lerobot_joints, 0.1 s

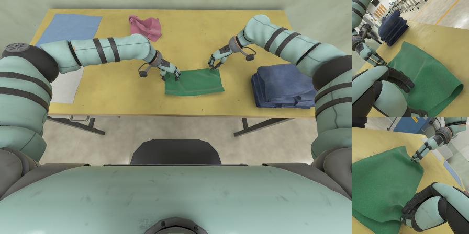R joints 69 53 -68 69 138 -73 -53, 559 -198 837, 0 0 -100, 0 100 0, 0, tips 12 34 104, 18 46 105, 3 46 105. L joints 76 44 -79 89 114 -49 -26, 491 27 832, 0 -2 -100, -4 100 -2, 45, tips 12 -11 104, 18 -68 105, 3 -68 105. Torso joints 229. Base. Head 0 63. Camera 127 -1 1324, 32 0 -95, 0 -100 0
{"right_j1.pos": 69.0, "right_j2.pos": 52.6, "right_j3.pos": -67.5, "right_j4.pos": 68.9, "right_j5.pos": 137.8, "right_j6.pos": -72.8, "right_j7.pos": -52.8, "right_grip.pos": 0, "right_thumb_x.pos": 12.3, "right_thumb_y.pos": 33.7, "right_thumb_z.pos": 103.6, "right_index_x.pos": 17.6, "right_index_y.pos": 46.3, "right_index_z.pos": 104.9, "right_middle_x.pos": 3.4, "right_middle_y.pos": 46.5, "right_middle_z.pos": 104.7, "left_j1.pos": 76.0, "left_j2.pos": 43.6, "left_j3.pos": -79.3, "left_j4.pos": 89.0, "left_j5.pos": 114.5, "left_j6.pos": -48.8, "left_j7.pos": -25.8, "left_grip.pos": 56, "left_thumb_x.pos": 12.3, "left_thumb_y.pos": -10.6, "left_thumb_z.pos": 104.5, "left_index_x.pos": 17.9, "left_index_y.pos": -68.0, "left_index_z.pos": 104.9, "left_middle_x.pos": 3.3, "left_middle_y.pos": -68.4, "left_middle_z.pos": 105.3, "t1.pos": 229.2, "forward.pos": 0.0, "left.pos": 0.0, "turn_left.pos": 0.0, "pan.pos": -0.1, "tilt.pos": 63.0}

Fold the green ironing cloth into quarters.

{"right_j1.pos": 69.0, "right_j2.pos": 52.6, "right_j3.pos": -67.5, "right_j4.pos": 68.9, "right_j5.pos": 137.8, "right_j6.pos": -72.8, "right_j7.pos": -52.8, "right_grip.pos": 5, "right_thumb_x.pos": 12.4, "right_thumb_y.pos": 31.2, "right_thumb_z.pos": 104.6, "right_index_x.pos": 17.8, "right_index_y.pos": 47.1, "right_index_z.pos": 105.4, "right_middle_x.pos": 3.4, "right_middle_y.pos": 47.6, "right_middle_z.pos": 105.4, "left_j1.pos": 76.0, "left_j2.pos": 43.4, "left_j3.pos": -79.3, "left_j4.pos": 88.8, "left_j5.pos": 114.5, "left_j6.pos": -48.8, "left_j7.pos": -25.9, "left_grip.pos": 56, "left_thumb_x.pos": 12.5, "left_thumb_y.pos": -10.4, "left_thumb_z.pos": 104.4, "left_index_x.pos": 17.8, "left_index_y.pos": -68.0, "left_index_z.pos": 104.9, "left_middle_x.pos": 3.3, "left_middle_y.pos": -68.6, "left_middle_z.pos": 105.3, "t1.pos": 229.2, "forward.pos": 0.0, "left.pos": 0.0, "turn_left.pos": 0.0, "pan.pos": -0.1, "tilt.pos": 62.9}
